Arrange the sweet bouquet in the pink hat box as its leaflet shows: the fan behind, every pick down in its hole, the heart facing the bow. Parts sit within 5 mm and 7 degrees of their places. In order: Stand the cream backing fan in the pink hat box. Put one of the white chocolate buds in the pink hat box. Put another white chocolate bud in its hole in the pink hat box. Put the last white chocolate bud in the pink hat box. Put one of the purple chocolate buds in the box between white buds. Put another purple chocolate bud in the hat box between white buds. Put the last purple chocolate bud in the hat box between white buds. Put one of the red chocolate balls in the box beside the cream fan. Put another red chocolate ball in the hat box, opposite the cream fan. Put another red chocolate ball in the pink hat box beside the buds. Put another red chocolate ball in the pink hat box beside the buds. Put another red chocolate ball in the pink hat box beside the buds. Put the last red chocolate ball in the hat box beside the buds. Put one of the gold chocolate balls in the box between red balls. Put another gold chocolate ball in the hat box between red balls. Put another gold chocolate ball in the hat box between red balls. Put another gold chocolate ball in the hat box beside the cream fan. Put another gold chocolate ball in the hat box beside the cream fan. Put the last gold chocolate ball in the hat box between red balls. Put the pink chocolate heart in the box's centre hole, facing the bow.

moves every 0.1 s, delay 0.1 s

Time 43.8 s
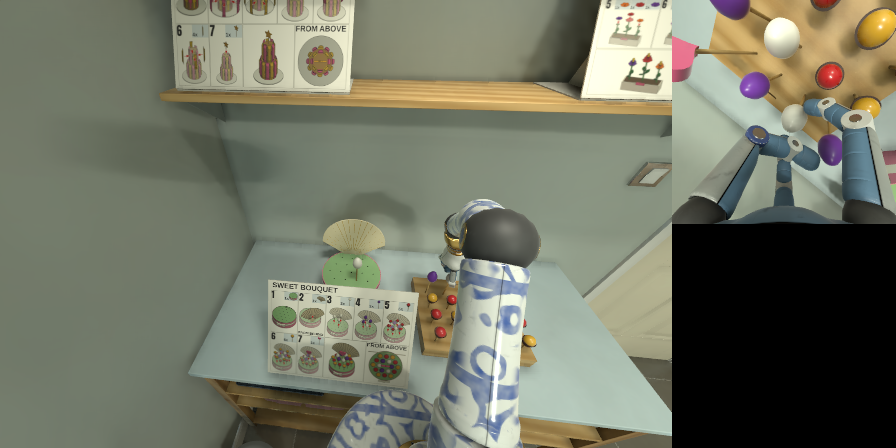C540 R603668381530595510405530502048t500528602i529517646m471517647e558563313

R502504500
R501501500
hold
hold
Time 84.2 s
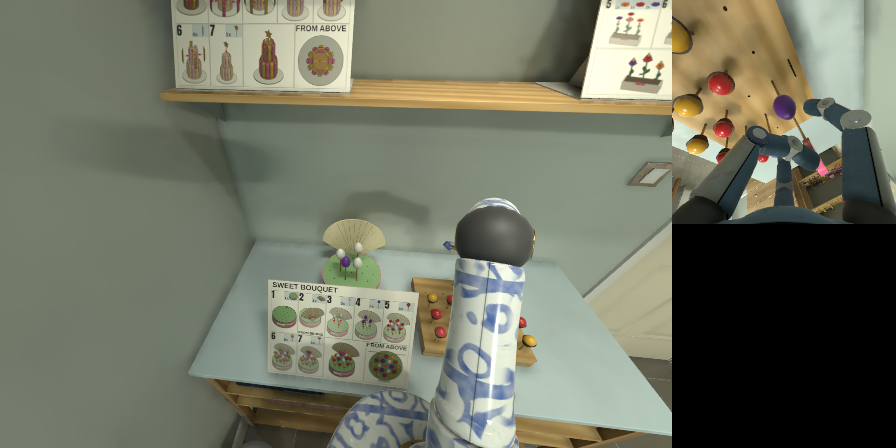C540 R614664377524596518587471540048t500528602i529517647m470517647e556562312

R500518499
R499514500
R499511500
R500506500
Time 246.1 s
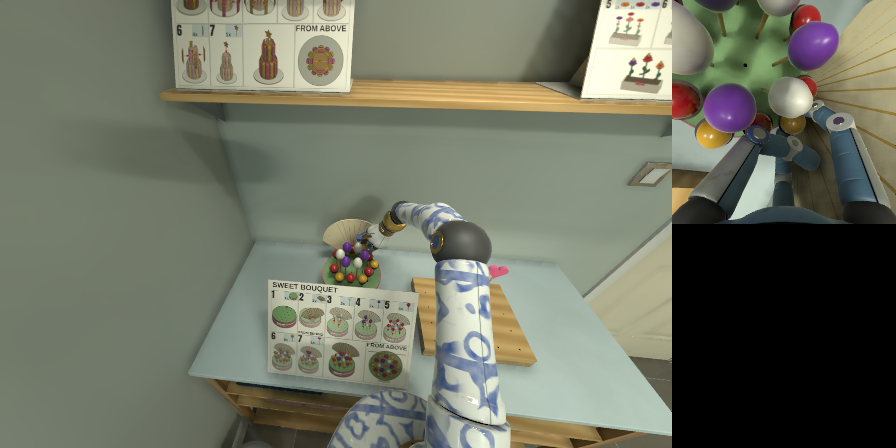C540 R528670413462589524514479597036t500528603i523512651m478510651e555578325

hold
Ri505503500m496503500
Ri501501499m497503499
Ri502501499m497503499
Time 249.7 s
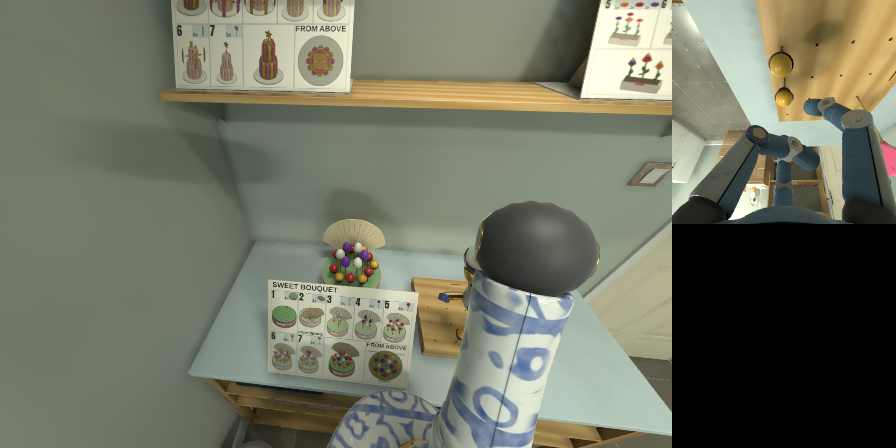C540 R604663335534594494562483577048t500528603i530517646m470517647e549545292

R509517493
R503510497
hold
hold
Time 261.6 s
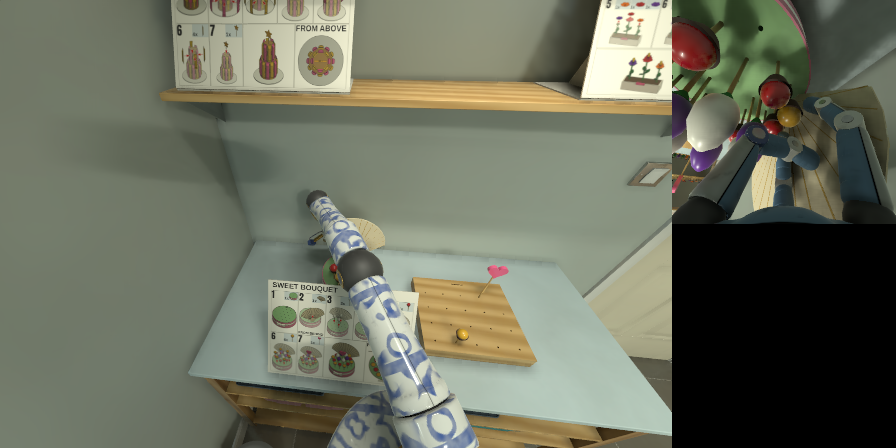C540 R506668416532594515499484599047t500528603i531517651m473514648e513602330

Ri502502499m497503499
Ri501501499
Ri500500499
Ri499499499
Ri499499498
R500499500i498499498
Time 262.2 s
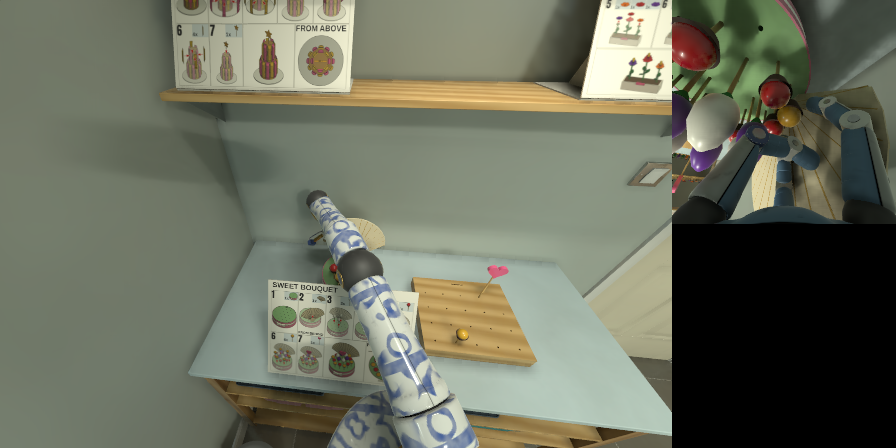C540 R506668416532594515499484599050t500528603i532518649m471517647e513602330

R499492499i498499498
R497483498i498499499
R495472496501500500500
R495466494502500501500
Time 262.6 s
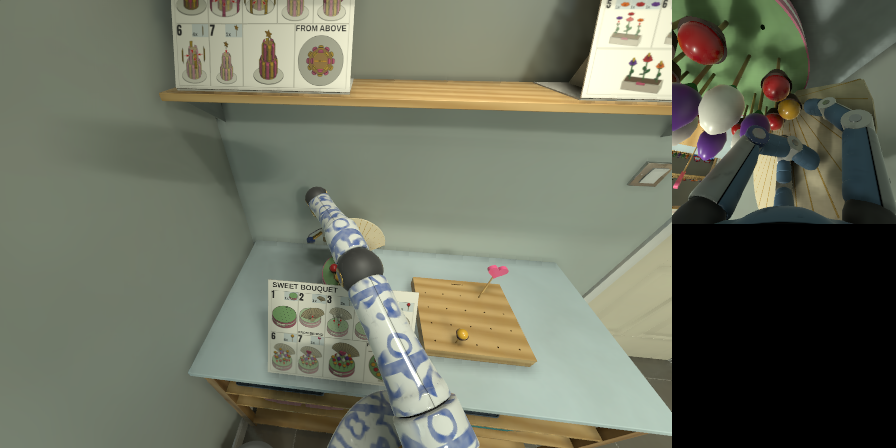C540 R505662415532593516499484599048t500528603i530517647m470517647e512599329

R502465489
R510468482498501500500
R522474475495502500500
R532481469493502500500
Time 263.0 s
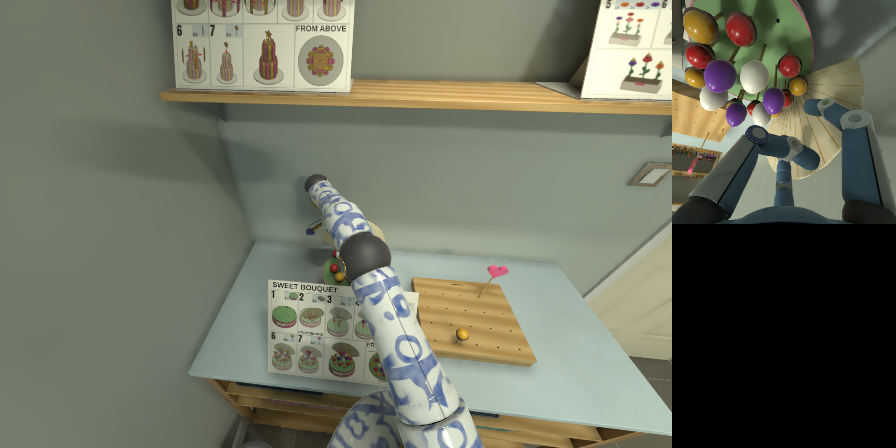C540 R509649409531594514500485599048t500528603i529517647m470517647e515582323

R540489465492502500500e525459483
R544496463490503500500
R545501464489503500500
R545503465489503500500
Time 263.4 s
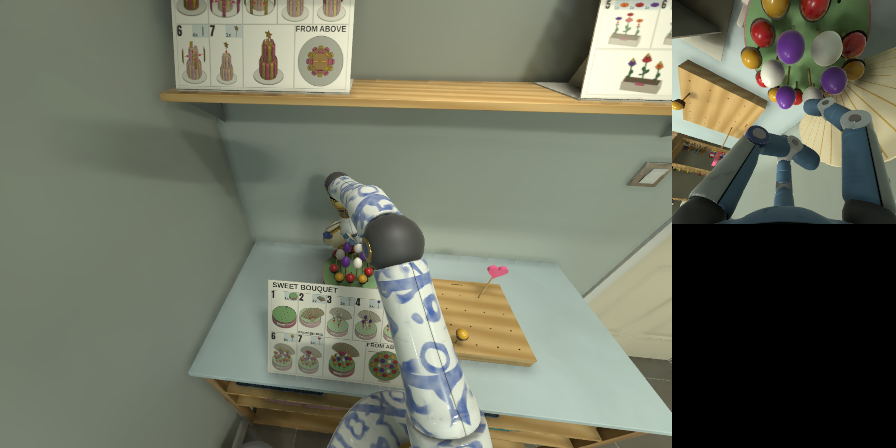C540 R526647394531595502503497600048t500528603i529517647m470517647e525567316

R546504464490503500500
R547504464489504500500
R546504465489504500500
R546504466489504500500
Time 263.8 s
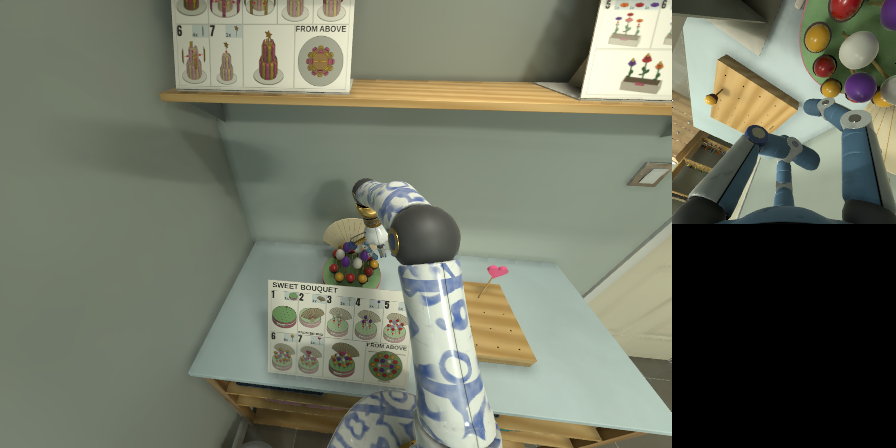C540 R544648379531594488507511599048t500528603i529517647m470517647e533560311

R546505465489503500500
R546505465489503500500
R546506465490503500500
R544506465491503499500
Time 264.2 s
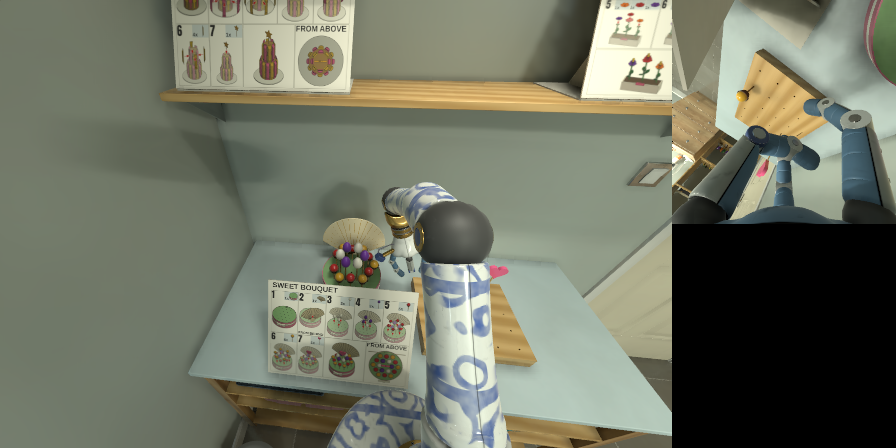C540 R564651364530592473512525596048t500528603i529517647m470517647e541556308

R544508464491503499500
R543512465491503499500
R541517468493502500500
R537522470494502500500
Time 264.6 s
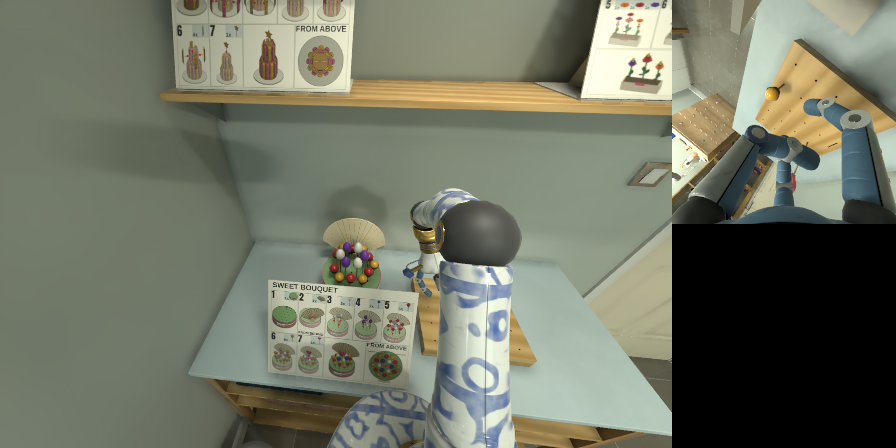C540 R581656349529588462515535592048t500528603i529517647m470517647e548556307

R529525475496501499500
R520525481
R512522488
R507517492500500500500
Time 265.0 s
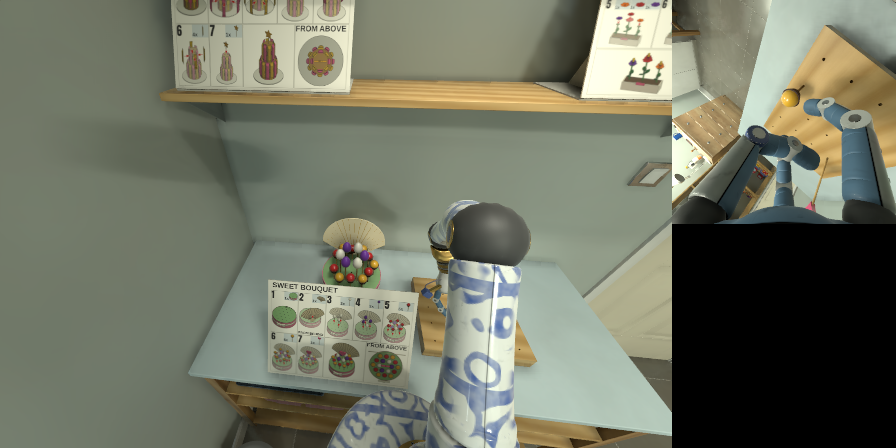C540 R590665341529586458517539591048t500528603i529517647m470517647e551558309

R503510496
hold
hold
hold
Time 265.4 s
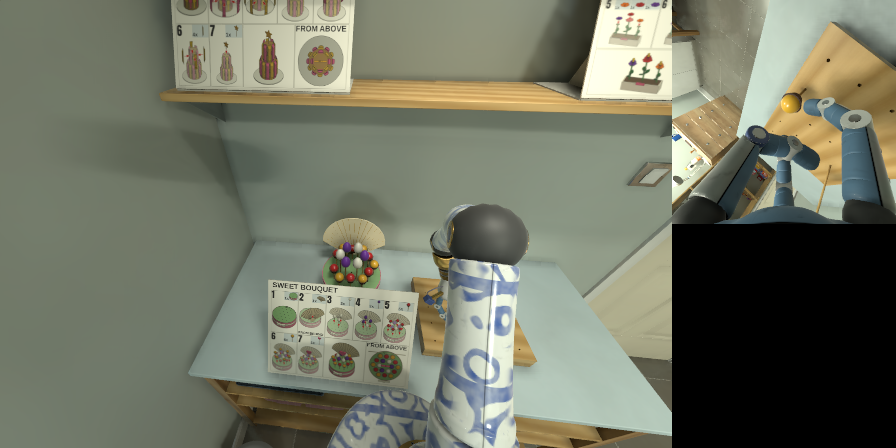C540 R592668340529586458517539591048t500528603i529517647m470517647e552559311

R502507497
R504514492
R507520489
R507520489
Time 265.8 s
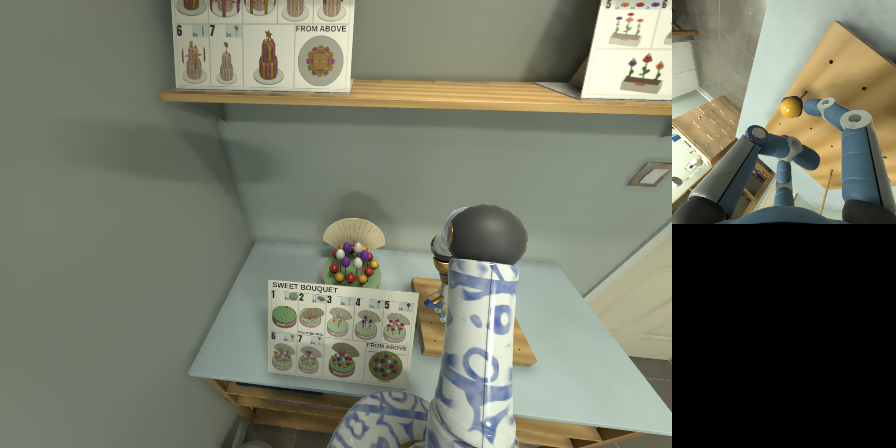C540 R593673337529586458516539591048t500528603i529517647m470517647e553561312

R506517491
R504513493
R503507496
hold
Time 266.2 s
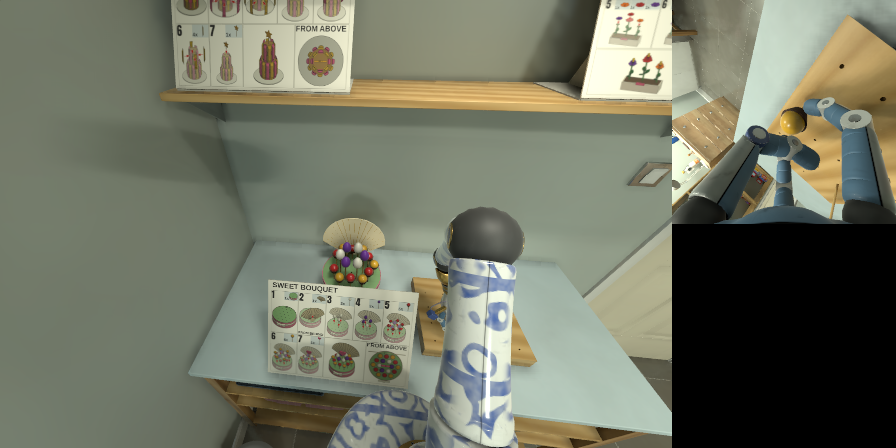C540 R595679334529586458517539591048t500528603i529517647m470517647e554563314

hold
hold
Ri494497500m505497500
Ri496498501m504498501
Ri496498501m504498501
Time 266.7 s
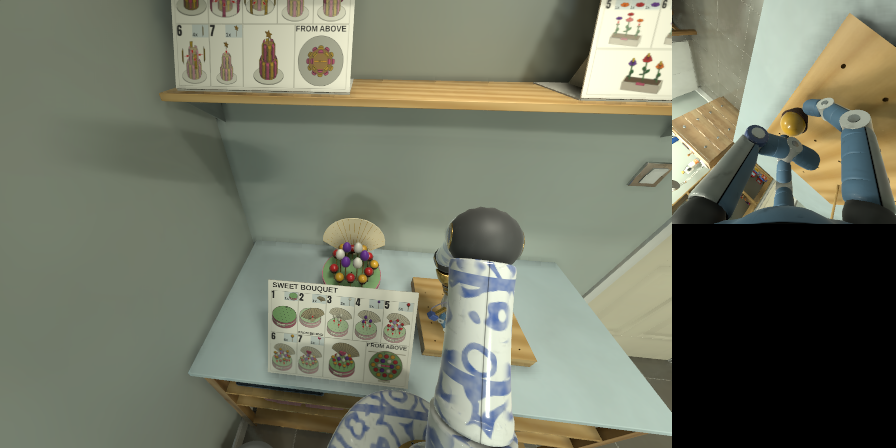C540 R595679334529586458516539591044t500528603i526515647m473515647e554563314

Ri496498501m504498501
Ri496498501m504498501
Ri496498501m504498501
Ri496498501m504498501
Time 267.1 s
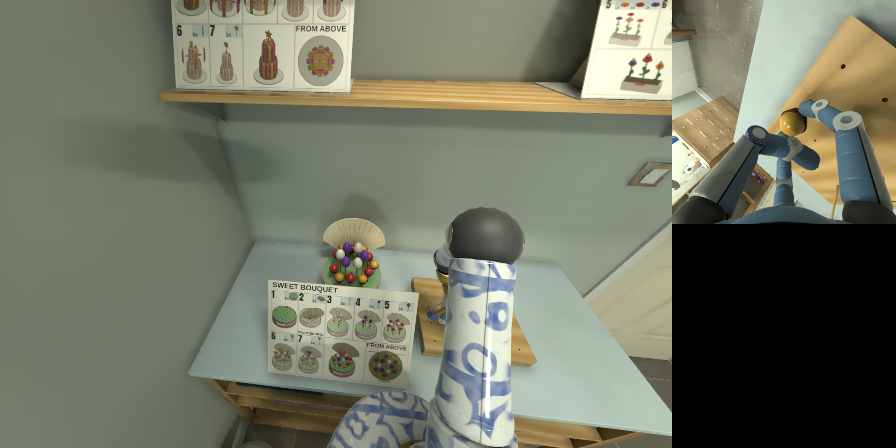C540 R595679334529586458516539591039t500528603i524514649m477513648e554563314

Ri496498501m504497501
Ri495499501m505497500
Ri494499500m505497500
Ri493499499m507496499
hold
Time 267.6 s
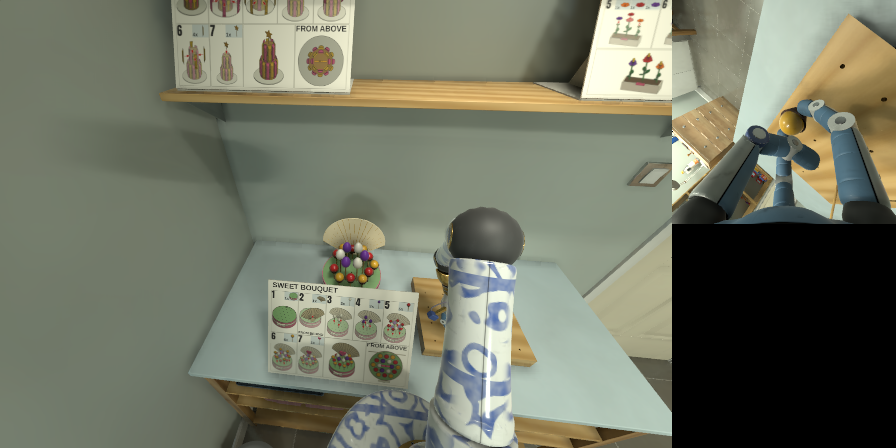C540 R595679334529586458516539591037t500528603i524513651m479512650e554563314

Rm506497498
R501500500
R501499501m506498498
R501494501
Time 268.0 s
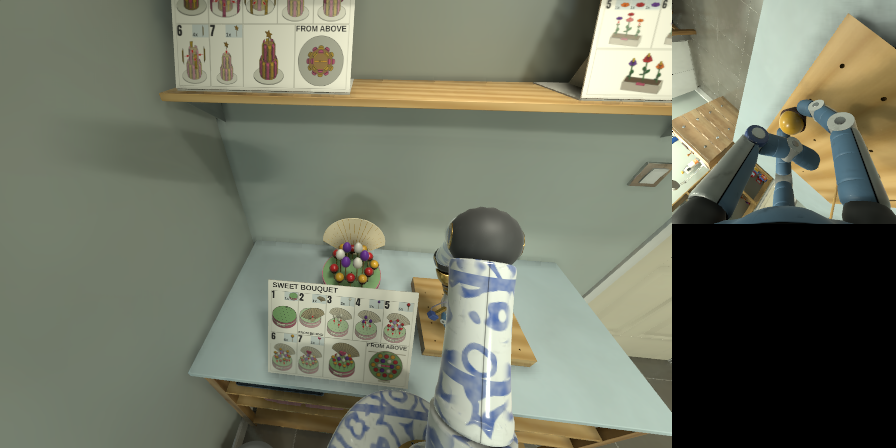C540 R595679334529586458516539591036t500528603i524512651m480511650e554563314

R501487500
R501477500
R500469500
R498461502
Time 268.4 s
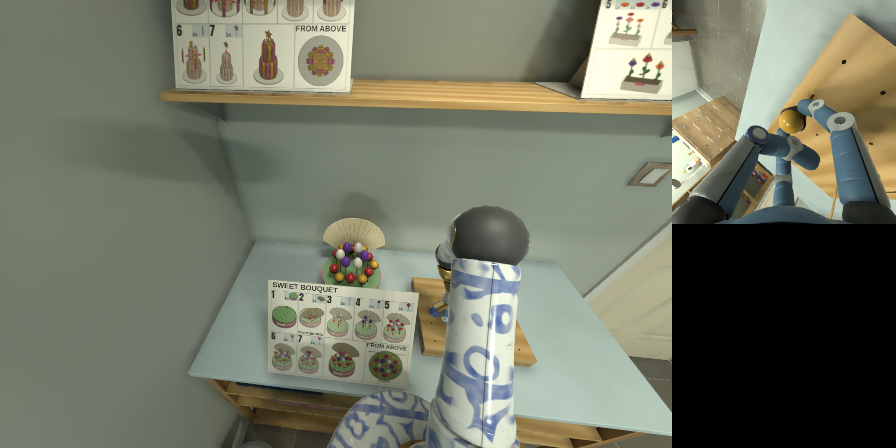C540 R596672335529586458516538591036t500528603i524512651m480510650e554558309

R494457504500499500500
R485456509499495500500m506500498
R476459515499492500500i493498498
R466465522499489500500
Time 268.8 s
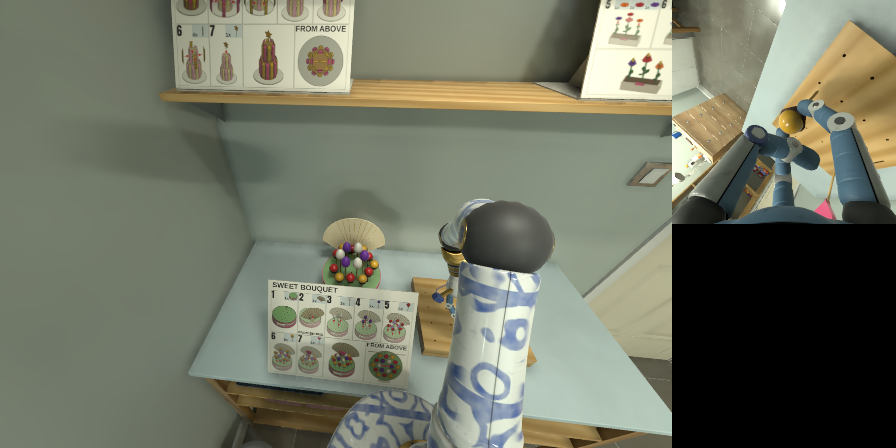C540 R591655337531586460512538592036t500528603i524513651m480510650e549551301

R460471526499486500500
R456477528499484500500
R455481529500483500500
R454484529500482500500
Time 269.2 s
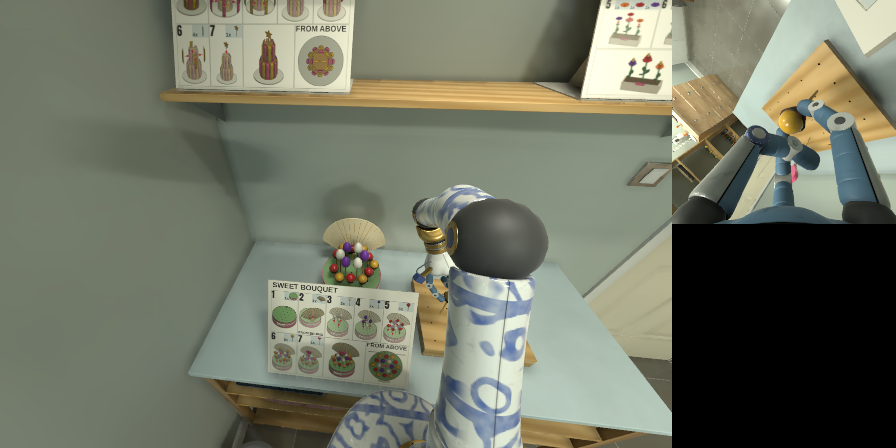C540 R577644347538586465496539592036t500528603i524512651m480510650e544549299

R455486528500482500500
R455487528500481500500
R457488528500481500500
R458488527500481500500
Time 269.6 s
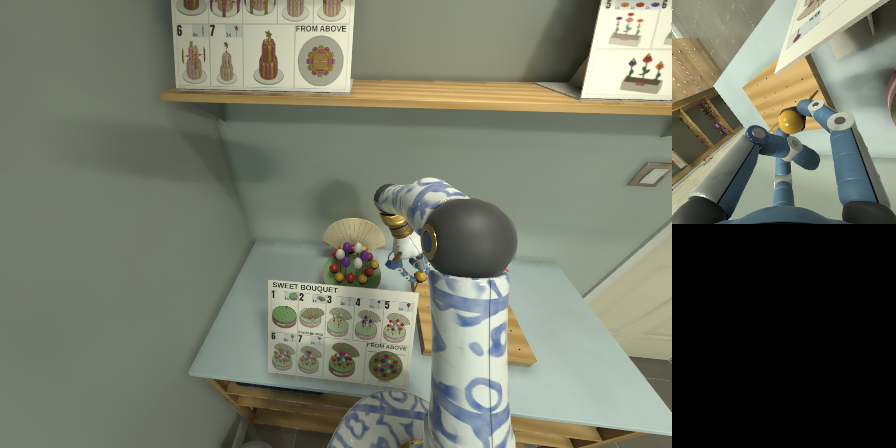C540 R556637360546586478469539587036t500528603i524512651m480510650e535551301

R458488527500481500500
R459488527500481500500
R459488527500481500500
R458488527500481500500
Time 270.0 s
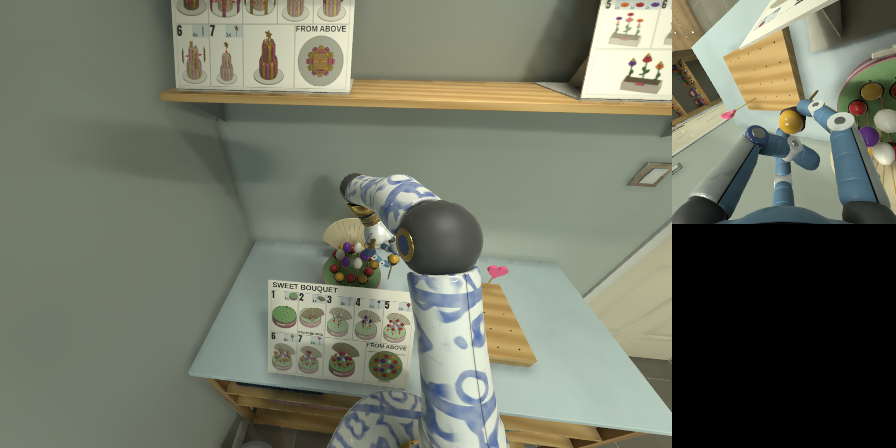C540 R539632372551586491447539575036t500528603i524512651m480510650e529554304

R457487528500480500500
R456487529501481500500
R455488529501481500500
R455491530501482500500
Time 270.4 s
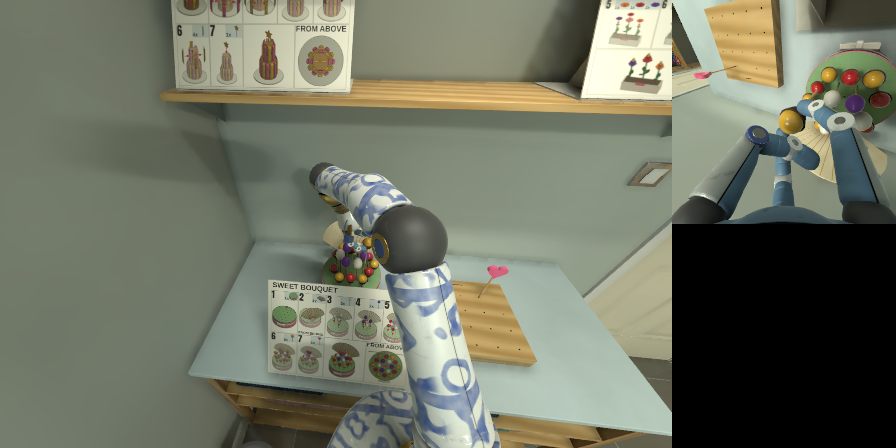C540 R521626384551586505429539558036t500528603i524512651m480510650e521560309

R455495530501483500500
R458503528501486500500
R463511525500488500500
R473521519501490500500
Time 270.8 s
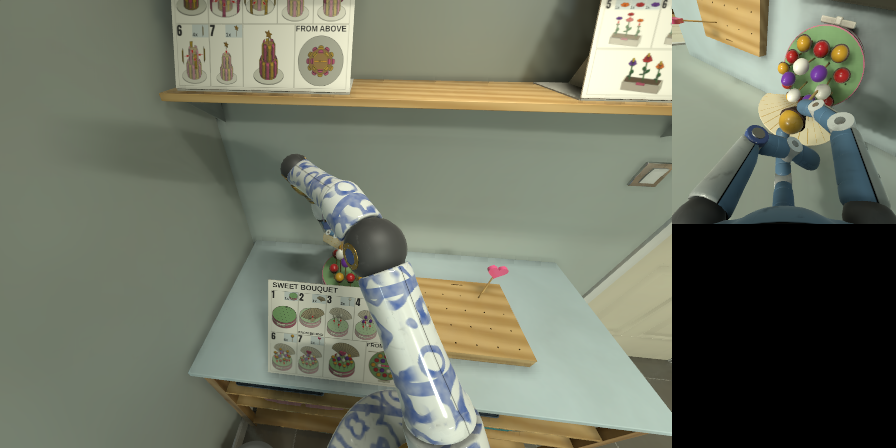C540 R504625395549586515418539542036t500528602i524512651m480510650e514570315

R483530512501492500500
R492538506501495500500
R497544502501497501500
R500543501
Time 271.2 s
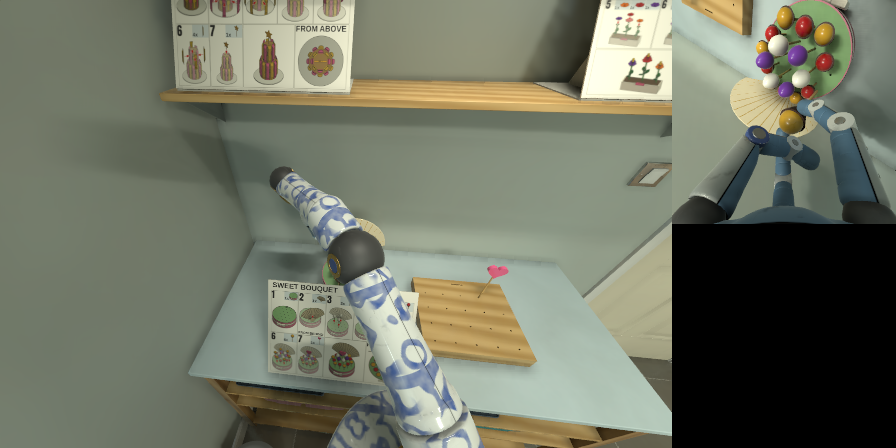C540 R496636401548585521414540533036t500528603i524512651m480510650e508579319

R501536500
R500527500
R500520499500500500500
R500511499
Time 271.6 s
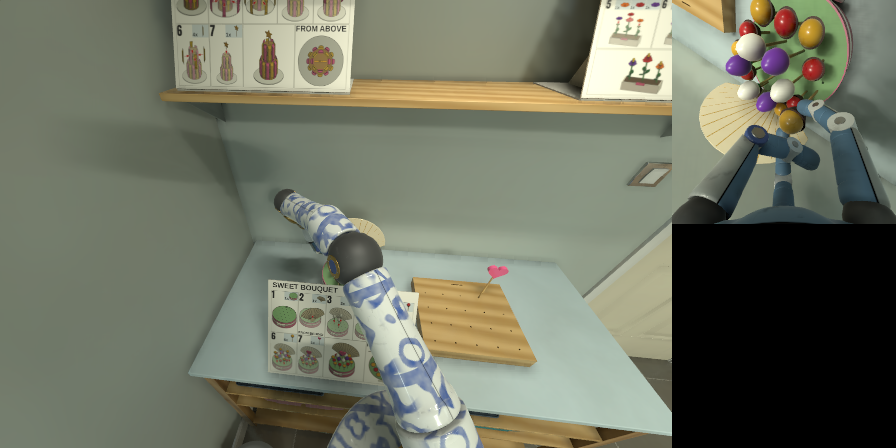C540 R496653401547586522414539532036t500528603i524512651m480510650e508582320

hold
hold
hold
hold
hold
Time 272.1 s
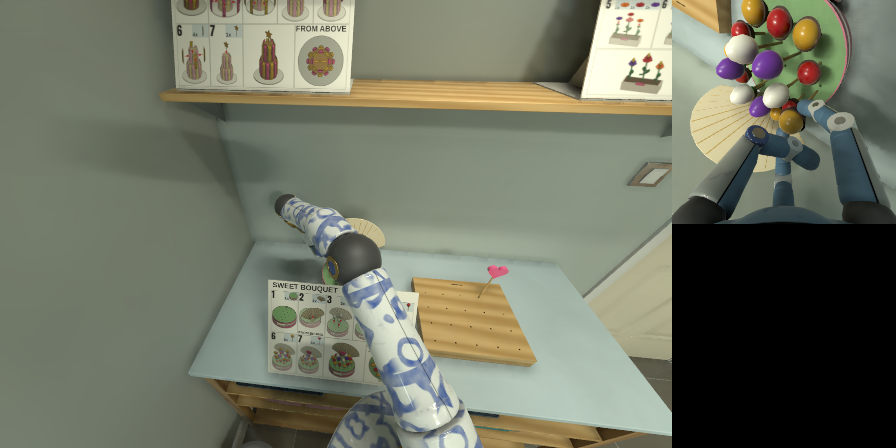C540 R496655401547586522414539532036t500528603i524512651m480510650e508582320

R501502500
R501505500
R501506500
R501505500
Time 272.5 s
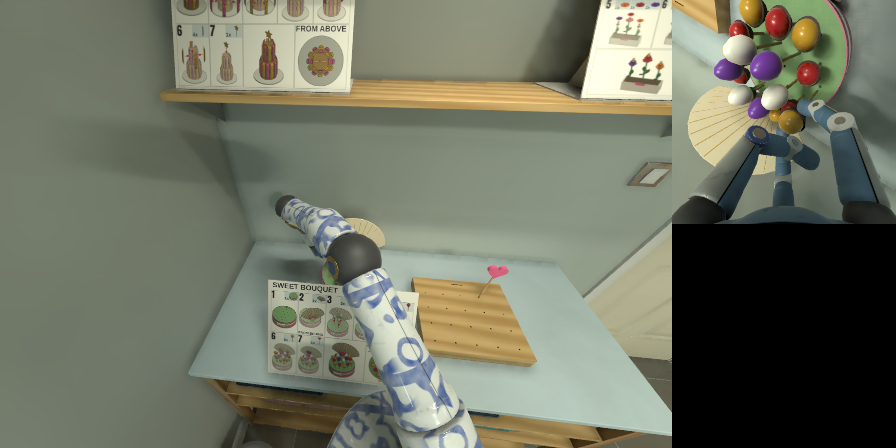C540 R496656401547586522414539532036t500528603i524512651m480510650e508583321

R501505500
R500506500
R500506500
R500506499
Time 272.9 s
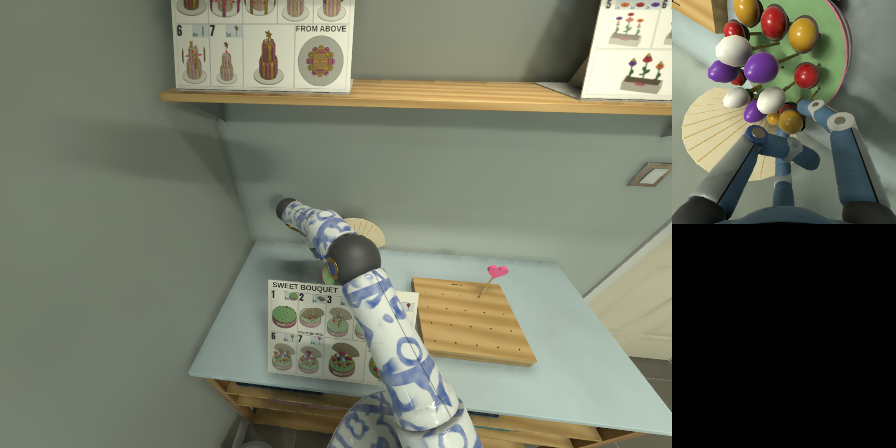C540 R496659401547586522414539532036t500528603i524512651m480510650e508583321

R500506499
R500506500
R500505500
R500505500
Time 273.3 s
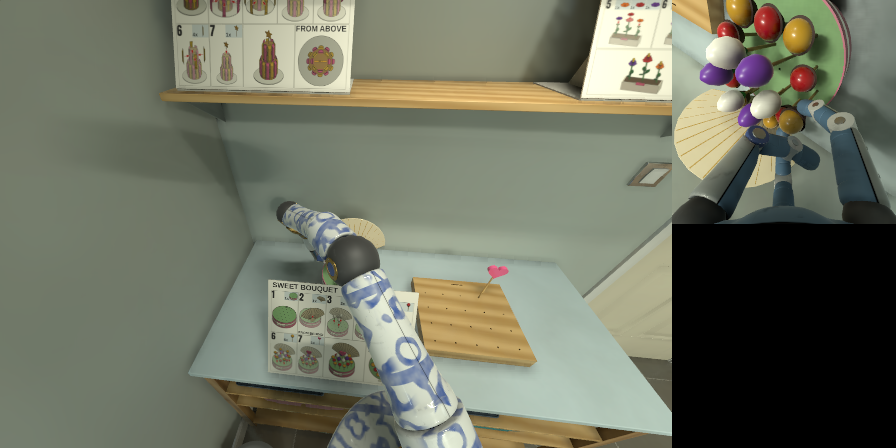C540 R496661401547586522414539532036t500528603i524512651m480510650e508584321

R499505500500500499500
R499505500
R499506499501500499500
R499506499501500499500
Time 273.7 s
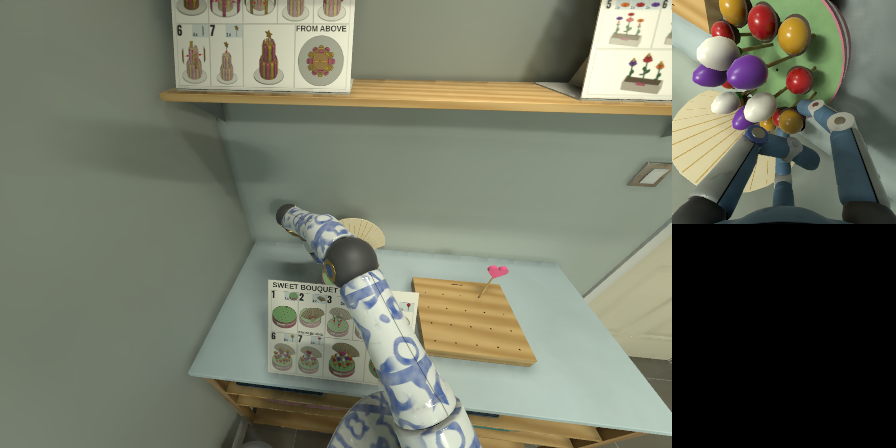C540 R496664401548585522414540532036t500528603i524512651m480510650e507586322

R499505499
R499505500500500499500
R500506500
R500506500
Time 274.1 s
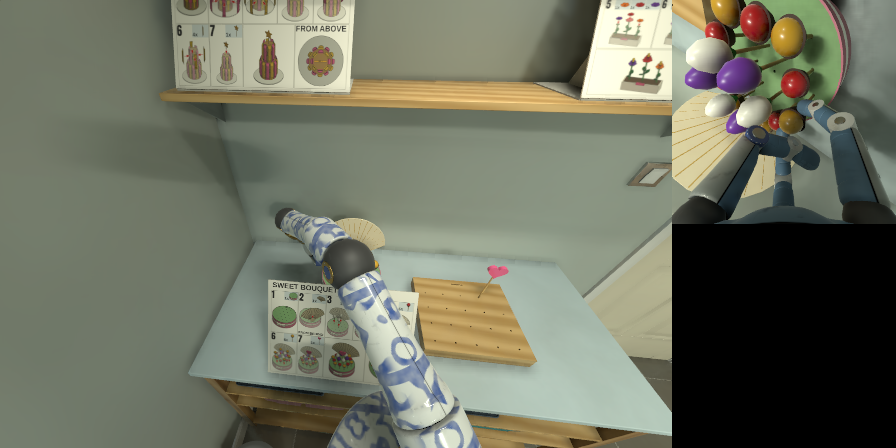C540 R495666401549584522415541532036t500528603i524512651m480510650e506587322

R500506500
R500505500
R500506500
R501505499
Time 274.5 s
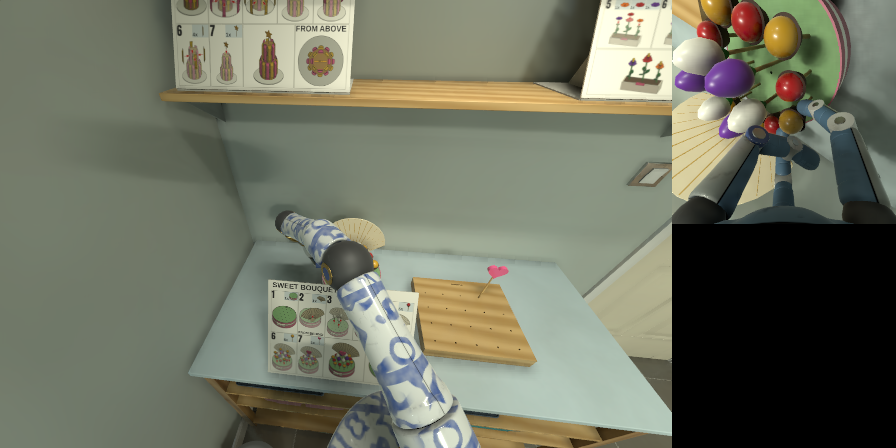C540 R495669401549584522415541532036t500528603i524512651m480510650e505589322

hold
R500500500
hold
hold
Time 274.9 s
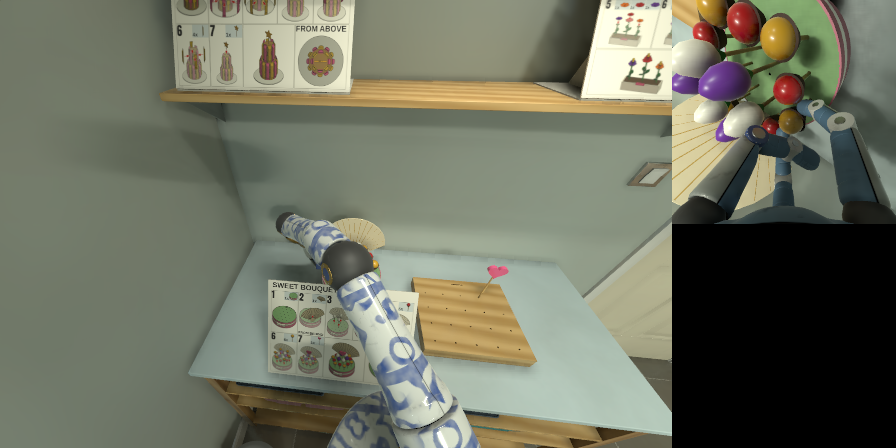C540 R495669401549584522415541532036t500528603i524512651m480510650e505589322

Ri508504501m494503500
Ri509505501m493504501
Ri510505502m493504501
Ri505504500m495504500
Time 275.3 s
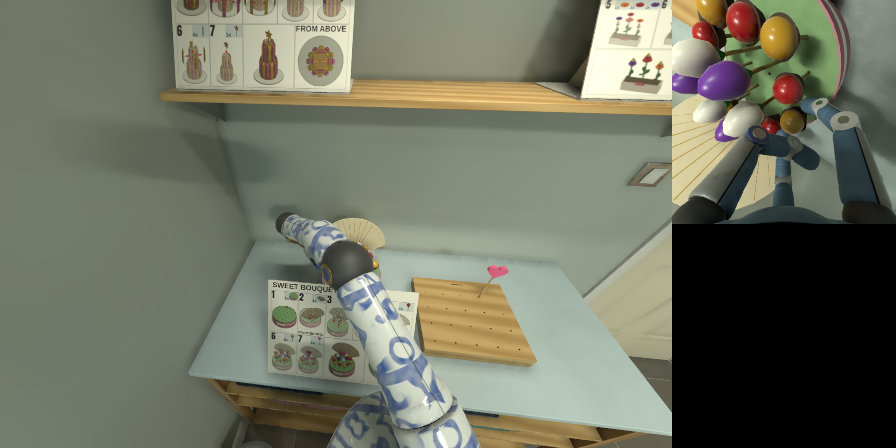C540 R495669401549584522415541532046t500528603i531516652m474513650e505589322

Ri504503499m496503499
Ri503503499m497503499
Ri504503499m496503499
Ri504503499m496503499
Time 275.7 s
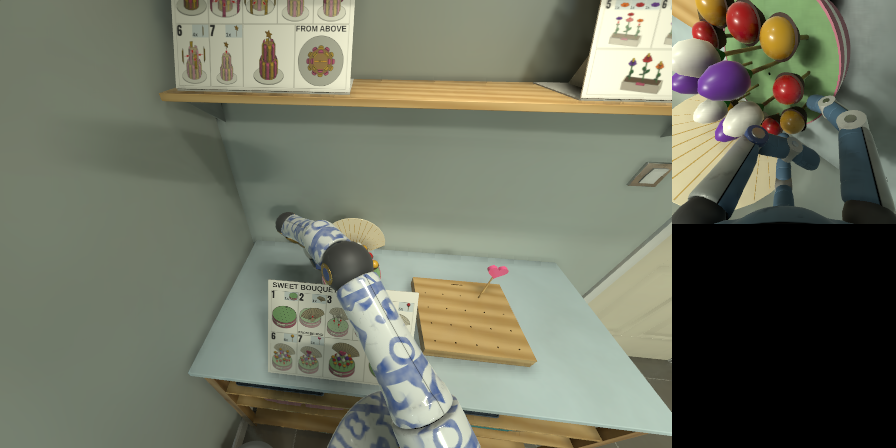C540 R495669401549584522415541532052t500528603i535520651m470516649e505589322

Ri504503499
Ri504503499m496503499
Ri504502498m496503499
Ri504502498m495503499
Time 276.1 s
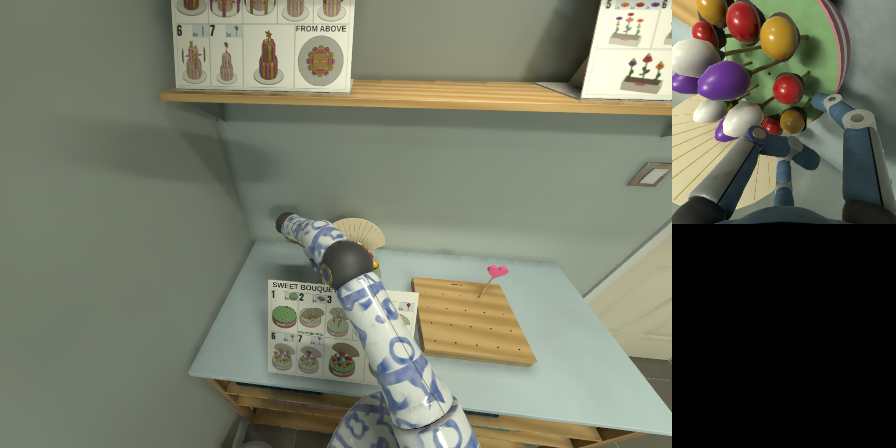C540 R495669401549584522415541532059t500528603i540523650m466519648e505589322

R500498500i504502498m494503499
R499491499i504502498m494503499
R498483499i502502498m494504499
R498473498m495503500
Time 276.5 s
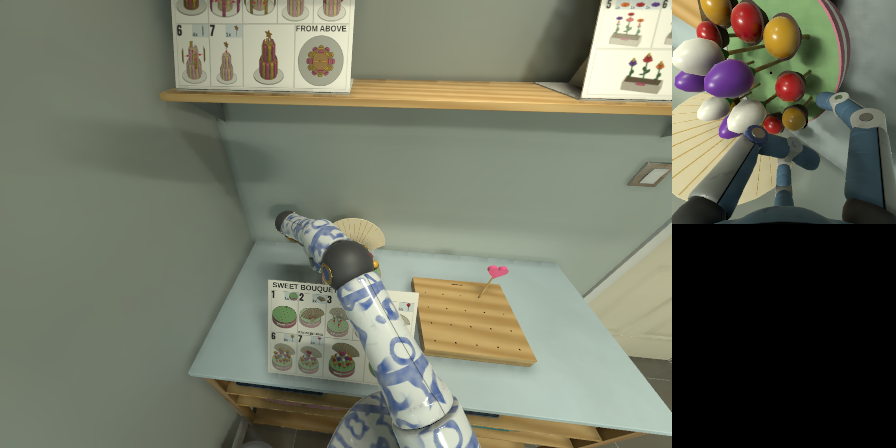C540 R495666401549584522415541532067t500528603i543525647m460523647e506587322

R501466498m497502500
R510463495501502502500m498501500
R521465493501505503500
R535471491502507505500e529465490
